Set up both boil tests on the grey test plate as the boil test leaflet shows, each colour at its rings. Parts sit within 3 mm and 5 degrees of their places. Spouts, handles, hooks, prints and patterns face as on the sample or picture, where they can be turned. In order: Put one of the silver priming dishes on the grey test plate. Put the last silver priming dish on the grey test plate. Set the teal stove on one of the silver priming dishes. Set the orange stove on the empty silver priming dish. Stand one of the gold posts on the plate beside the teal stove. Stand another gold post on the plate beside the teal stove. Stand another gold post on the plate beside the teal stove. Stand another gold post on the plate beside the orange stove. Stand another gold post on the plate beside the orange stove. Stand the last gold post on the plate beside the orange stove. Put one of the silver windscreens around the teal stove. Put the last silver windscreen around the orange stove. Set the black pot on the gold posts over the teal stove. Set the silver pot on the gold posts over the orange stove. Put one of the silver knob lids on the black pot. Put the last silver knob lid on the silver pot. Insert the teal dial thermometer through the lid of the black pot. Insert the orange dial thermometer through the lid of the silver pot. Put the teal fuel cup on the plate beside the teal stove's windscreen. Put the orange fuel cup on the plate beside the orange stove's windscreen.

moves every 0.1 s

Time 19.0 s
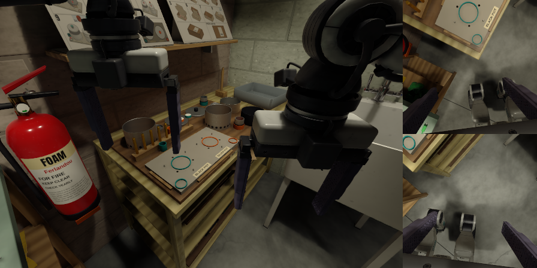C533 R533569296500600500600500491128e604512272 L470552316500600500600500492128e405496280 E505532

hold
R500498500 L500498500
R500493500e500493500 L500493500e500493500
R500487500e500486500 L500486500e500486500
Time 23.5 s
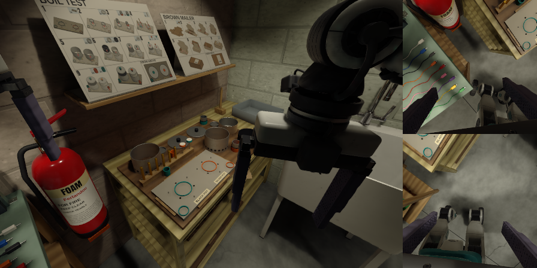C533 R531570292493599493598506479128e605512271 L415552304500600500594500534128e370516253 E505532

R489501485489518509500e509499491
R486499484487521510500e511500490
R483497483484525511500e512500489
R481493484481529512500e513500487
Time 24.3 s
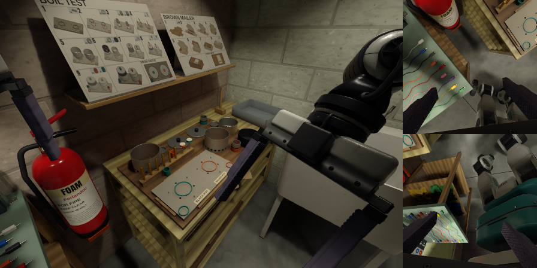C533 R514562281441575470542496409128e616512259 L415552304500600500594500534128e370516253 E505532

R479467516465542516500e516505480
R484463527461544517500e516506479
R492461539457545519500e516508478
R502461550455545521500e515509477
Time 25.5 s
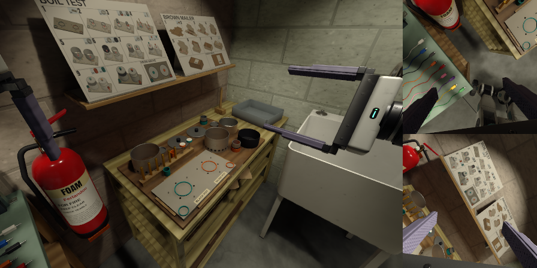C533 R547537345434508574546425548128e632524232 L415552304500600500594500534128e370516253 E505532

R563542520459533528500e505509485
R557549508460530524500e504508488
R551551497462527520500e503507491
R545548488464526516500
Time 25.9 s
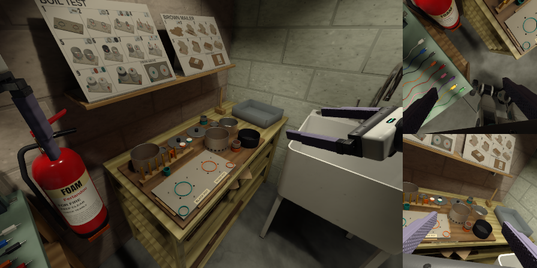C533 R573558349464538585588483545128e634528226 L415552304500600500594500534128e370516253 E505532

R540543481467524513500
R537537477470522509500
R534530473472520506500
R531523471474519504500
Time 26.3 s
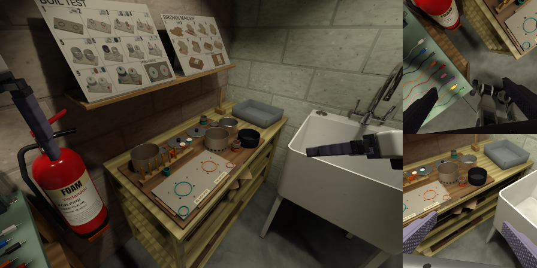C533 R589575339482571568598513512128e634528225 L415552304500600500594500534128e370516253 E505532

R528517469476517502500
R526511468478516501500
R523506468479515501500
R520503468481513500500
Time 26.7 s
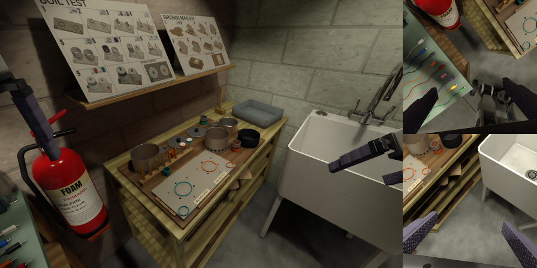C533 R600581324493590543597517482128e634526226 L415552304500600500594500534128e370516253 E505532

R517500469482512499500e499497504
R515497470484511499500e498496505
R512496472485509499500e498493503
R509494474487508500500e498494503
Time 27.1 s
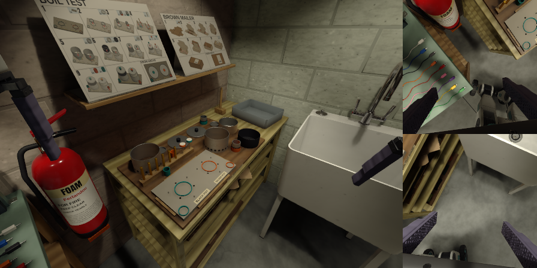C533 R607580311498598521592510463128e633524227 L415552304500600500594500534128e370516253 E505532

R507494477488507500500e499497503
R506494480490506499500e499497503
R505495482492505499500
R504495486493504500500
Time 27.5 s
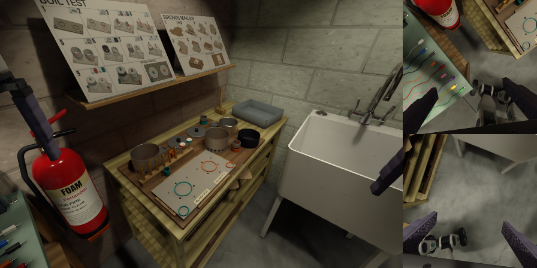C533 R609577301500600506588503453128e633523227 L415552304500600500594500534128e370516253 E505532

R503496490495503500500
R501498493497501500500
R501499496498501500500
hold
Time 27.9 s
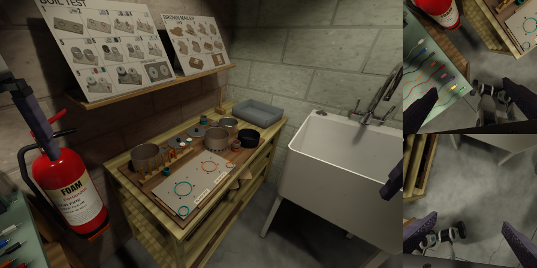C533 R610576298500600500587501450128e633523227 L415552304500600500594500534128e370516253 E505532

hold
hold
B500500494
B500500482
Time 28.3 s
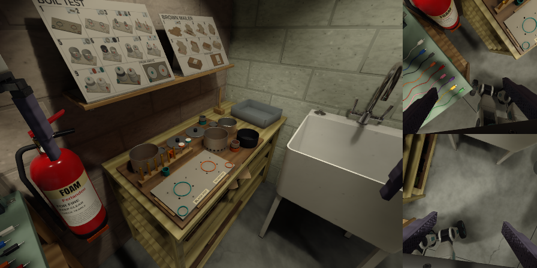C533 R610576298500600500587500450128e633523228 L415552304500600500594500534128e370516252 E505532

B500500467
R501500499 L501500501 B500500454
B500500444
L501500500 B500500436
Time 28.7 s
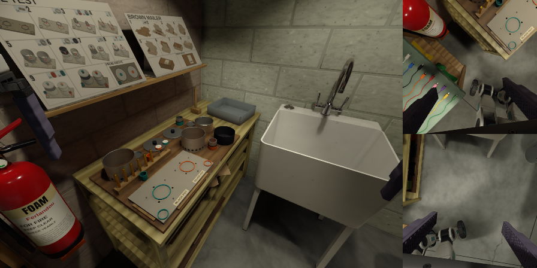C533 R610576297500600500587500450128e632523231 L415552304500600500594500534128e369516250 E505532

L501500500 B500500431
B500500430
B500500432
B500500437
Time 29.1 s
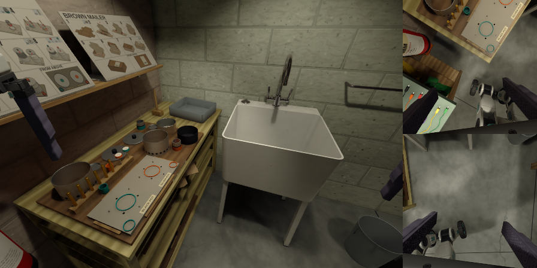C533 R610576298499600500587501450128e632523230 L416552304500600500594500534128e369516250 E505532

B500500445
R500500500 B500500456
B500500470
L499500500 B500500484
